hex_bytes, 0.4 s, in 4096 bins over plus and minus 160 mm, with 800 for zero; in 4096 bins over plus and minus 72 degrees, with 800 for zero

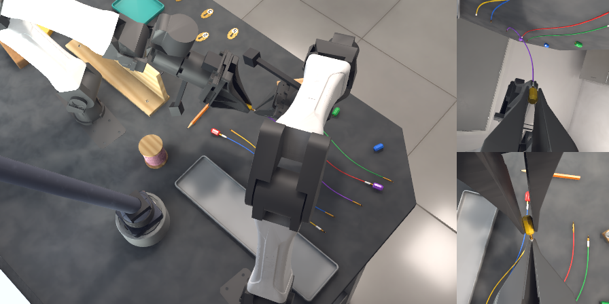R -28 948 569, -51 85 15, 30 1 96, 2. L -57 944 578, 87 41 -28, 28 8 96, 11. Camera 1073, -8 89 45, 100 9 0

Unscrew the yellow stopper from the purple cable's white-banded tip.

8058017FE7FF804800FFF7FD7F87FB7EF7FD25AE42
